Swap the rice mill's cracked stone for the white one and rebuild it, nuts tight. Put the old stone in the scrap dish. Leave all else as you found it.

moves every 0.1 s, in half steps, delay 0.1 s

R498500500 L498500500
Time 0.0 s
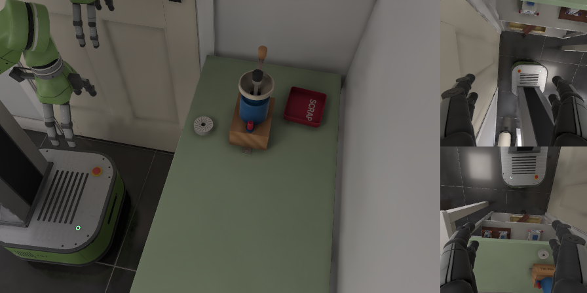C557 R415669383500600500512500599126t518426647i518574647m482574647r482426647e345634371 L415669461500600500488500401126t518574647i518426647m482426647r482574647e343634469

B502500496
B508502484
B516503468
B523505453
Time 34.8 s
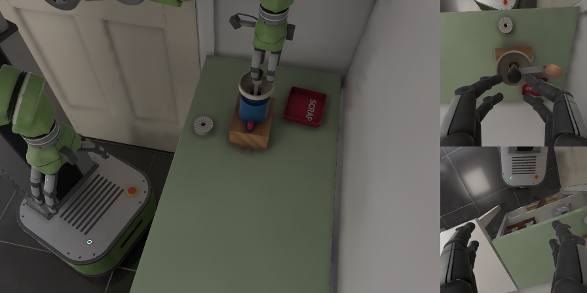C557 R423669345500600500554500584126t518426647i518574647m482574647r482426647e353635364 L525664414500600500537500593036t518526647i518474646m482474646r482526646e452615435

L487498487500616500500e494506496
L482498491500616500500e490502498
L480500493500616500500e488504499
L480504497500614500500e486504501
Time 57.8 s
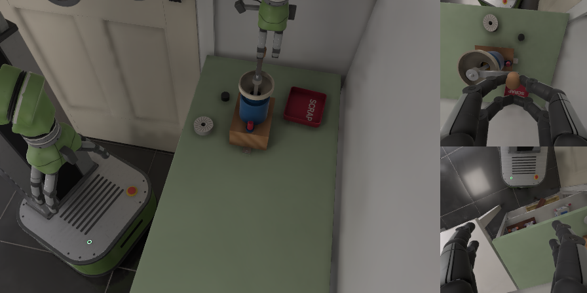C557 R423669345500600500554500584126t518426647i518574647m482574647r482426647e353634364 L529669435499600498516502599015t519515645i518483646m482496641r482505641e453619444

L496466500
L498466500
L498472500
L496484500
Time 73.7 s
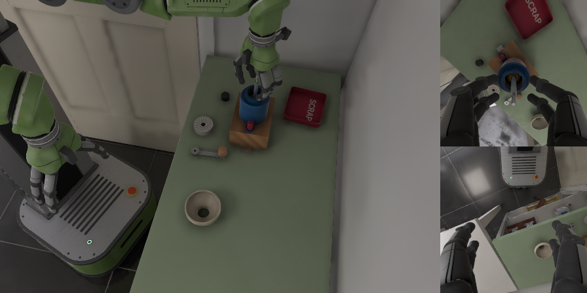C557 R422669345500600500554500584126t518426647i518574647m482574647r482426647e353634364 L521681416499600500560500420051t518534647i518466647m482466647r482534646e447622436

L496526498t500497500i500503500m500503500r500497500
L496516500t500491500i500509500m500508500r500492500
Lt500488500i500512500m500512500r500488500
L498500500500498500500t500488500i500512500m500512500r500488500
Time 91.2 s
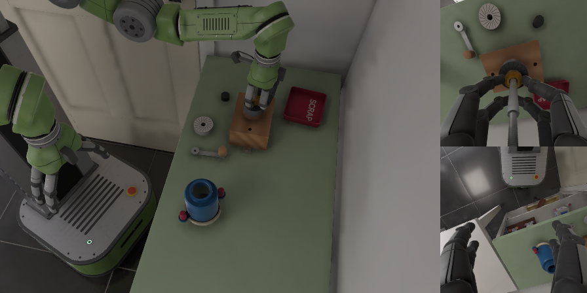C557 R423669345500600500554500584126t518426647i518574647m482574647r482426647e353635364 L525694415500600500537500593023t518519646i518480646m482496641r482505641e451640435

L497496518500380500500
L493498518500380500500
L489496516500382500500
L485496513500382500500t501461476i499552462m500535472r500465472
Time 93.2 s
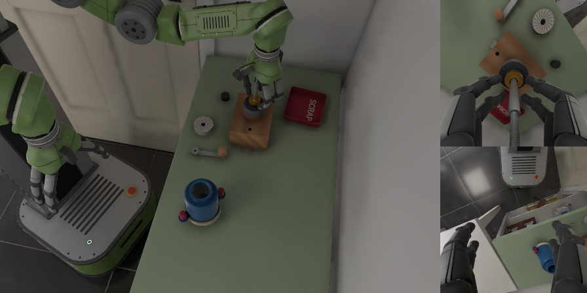C557 R423669345500600500554500584126t518426647i518574647m482574647r482426647e353635364 L525694418499600500457500590039t518527646i518472646m482477646r482522645e451644436

L499498482500620498500m500498501r500503501
L493498482500620498500
L491498484500618500500
L487498485500620500500
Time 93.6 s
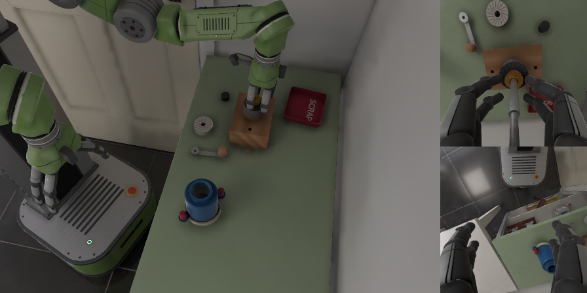C557 R423669345500600500554500584126t518426647i518574647m482574647r482426647e353635364 L525694414500600500544500590036t518526646i518474646m482474647r482526647e451641435

L485498487500620500500t500500501
L482498491500620500500
Re502502500 L480498495500618500500e484486501
L478498499500618500500
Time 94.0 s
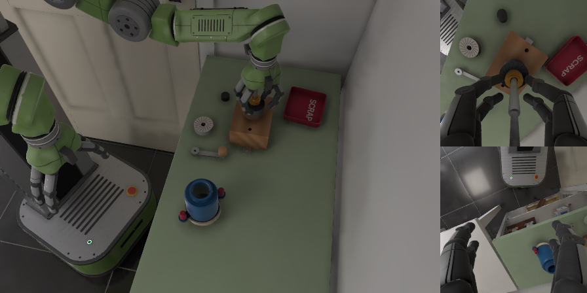C557 R422669345500600500554500584126t518426647i518574647m482574647r482426647e353635364 L522694412500600500597500523036t518526647i518474646m482474647r482526647e449639434

L480498503500620500500
L480500507500620500500
L484496509500618500500
L487498513500620500500
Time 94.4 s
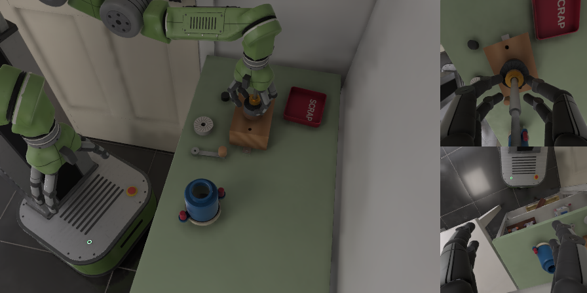C557 R422669345500600500554500584126t518426647i518574647m482574647r482426647e353635364 L518693412500600500579500439036t518526647i518474646m482474647r482526647e445637435

L489498518500620500500
L491498520500618500500
L495498520500620500500
L501498518500620500500
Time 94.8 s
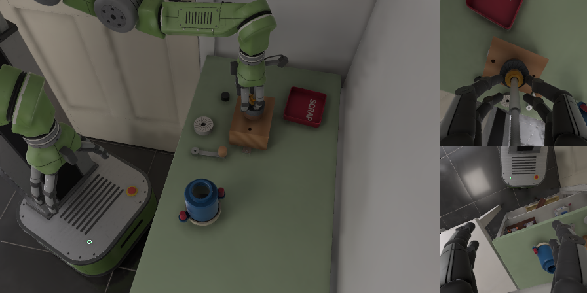C557 R422669345500600500554500584126t518426647i518574647m482574647r482426647e353635364 L516693416501600500502500400036t518526647i518474646m482474647r482526647e442635437

L505500516500616500500
L505498512500594500500
L506498508500568500500t500496500i500502500m500503500r500497500
L502498504500538500500t500491500i500508500m500509500r500491500
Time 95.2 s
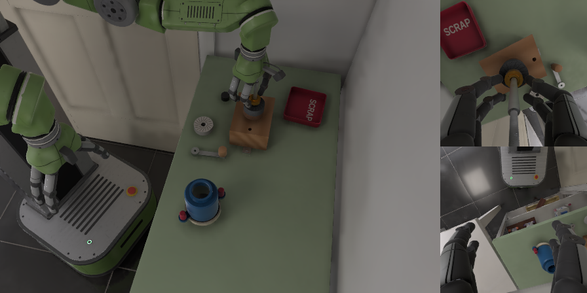C557 R423669345500600500554500584126t518426647i518574647m482574647r482426647e353635364 L517693419500600500432500427036t518526647i518474646m482474647r482526647e442632438

L498498502500516500500t500487500i500511500m500512500r500488500
Lt500494500i500511500m500512500r500488500
Lt500491496i500511496m500509496r500491496
Lt500476487i500533482m500527484r500473484
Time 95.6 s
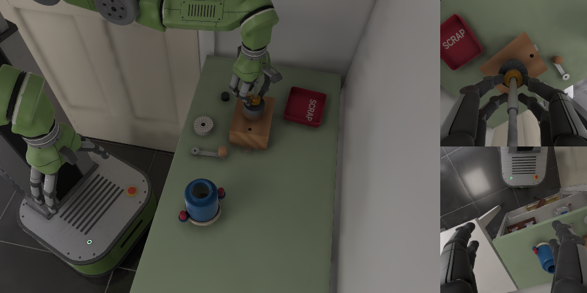C557 R422669344500600500554500584126t518426647i518574647m482574647r482426647e353635364 L518693419500600500424500436026t518520648i518478648m482486647r482514647e443631438

Lt500464477i500549466m500539469r500461469
L498498500500496500500t500461475i500551462m500536471r500465471
L496496498500474500500t501462476i500551463m500534474r500467474
L494496494500448500500
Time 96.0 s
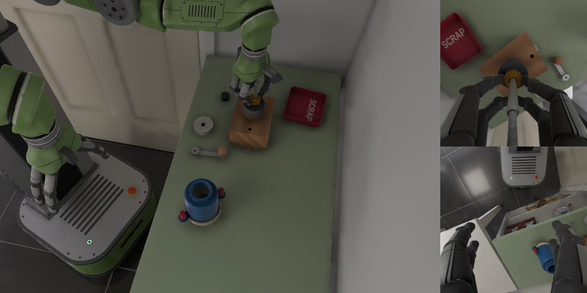C557 R423669344500600500554500584126t518426647i518574647m482574647r482426647e353635364 L517694419500600500426500433023t518518646i518479646m482495640r482505640e443631438

L492496490500416498500m500533475
L493496486500392498500
L497496484500382500500e502510492
L499496484500378500500e506508492
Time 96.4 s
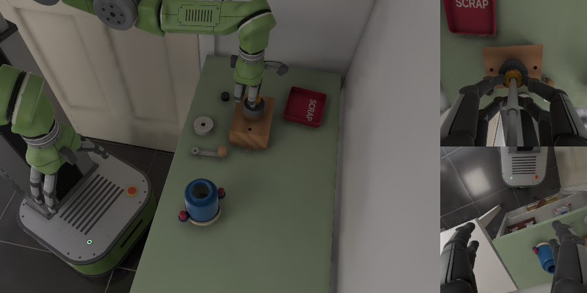C557 R422669344500600500554500584126t518426647i518574647m482574647r482426647e353635364 L516694417500600500482500402023t519518646i518479646m482496640r482505640e442634438

L503496484500378500500e508508492
L507496486500378500500
L511496488500378500500
L512496491500378498500
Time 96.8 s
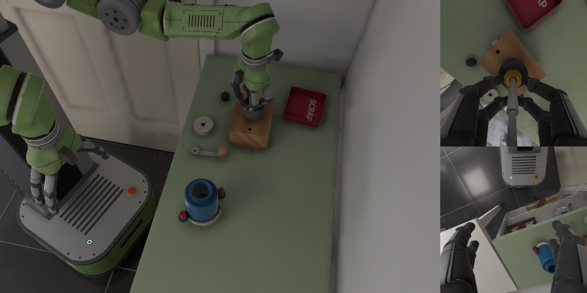C557 R423669344500600500554500584126t518426647i518574647m482574647r482426647e353635364 L517694413500600500566500425023t519518646i518479646m482496640r482505640e443636436

L512496495500380498500
L514496499500378500500
L514496503500378500500
L514496507500378500500
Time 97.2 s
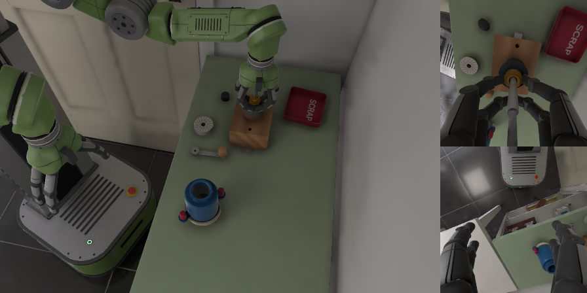C557 R423669344500600500554500584126t518426647i518574647m482574647r482426647e353635364 L521694411500600500600500504023t519518646i518479646m482496640r482505640e447638434

L512496511500378500500
L509496512500378500500
L505496514500378500500
L501496516500380502500
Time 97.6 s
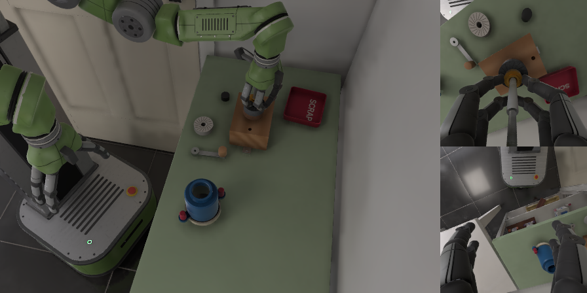C557 R423669345500600500554500584126t518426647i518574647m482574647r482426647e353635364 L525693414500600500559500581023t519518646i518479646m482496640r482505640e450640435

L497496518500378502500
L495496518500378500500
L491496518500378500500t499463477i501551463
L487496515500380500500i501551463
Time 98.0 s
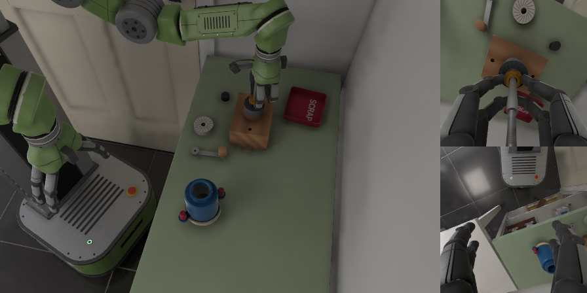C557 R423669345500600500554500584126t518426647i518574647m482574647r482426647e353635364 L525693418500600500474500596023t519518646i518479646m482496640r482505640e451643436

L485496511500380502500i501551463
L484496509500380502500i501551463
L482496507500378500500i501551463
L480496503500384500500i501551463
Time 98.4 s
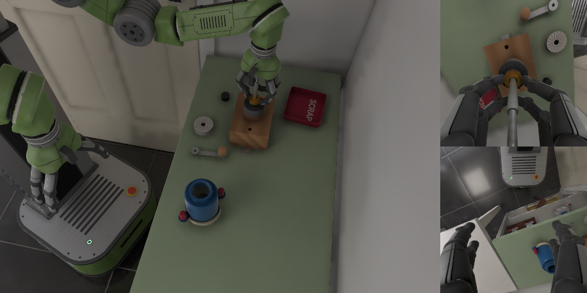C557 R423669345500600500554500584126t518426647i518574647m482574647r482426647e353635364 L522693420500600500408500540023t518518646i518479646m482496640r482505640e449646437

L484496501500404500500i501551463
L488496499500430500500t501471484i501542475m500526482r500474482
L494496500500464500500t500489496i501516494m500510495r500490495
L498496500500494500500t500501500i500500501m500500501r500500501
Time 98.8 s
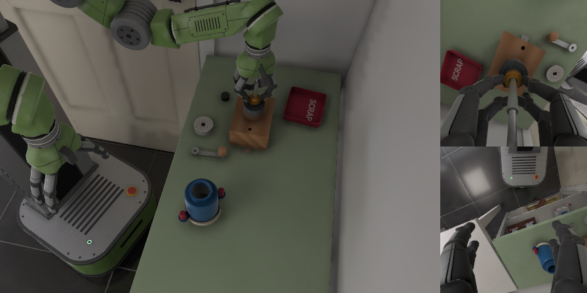C557 R422669345500600500554500584126t518426647i518574647m482574647r482426647e353635364 L520693421500600500402500478024t518518646i518479646m482495640r482505640e447649438

L502496500500524500500i500499500m500499500r500501500
L506498500500552500500t500501500i500498500m500499500r500501500
L512498499500584500500t500501499i500498499m500499499r500501499
L514498497500608500500t500505500i500495500m500492501r500508501
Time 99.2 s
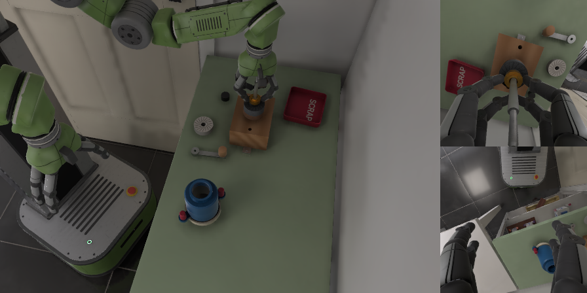C557 R422669345500600500554500584126t518426647i518574647m482574647r482426647e353635364 L521693420500600500400500504029t518522647i518476647m482493642r482507641e448649438

Re502502500 L514498495500618500500t500505500i500495500m500487503r500513503e512476497
L512498491500618500500i500498500m500486504r500514504
L509498486498620500500t501501500i500501500m500489504r500511504
L505500484498620500500m500493502r500507502
